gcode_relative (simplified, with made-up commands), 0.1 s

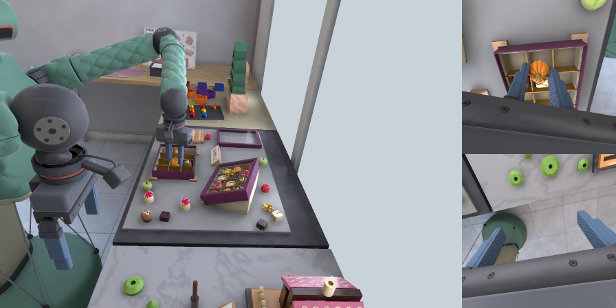R 545 -564 1051, 0 0 -100, 0 -100 0, 110. L 651 -72 896, 1 0 -100, -95 32 0, 30. Base. Camera 745 -923 1428, 10 86 -50, 99 -6 9

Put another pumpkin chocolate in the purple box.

T2 G91 G1 X-0.7 Y0.1 Z-0.4 A0.0 B-0.2 C-0.2 S29.4
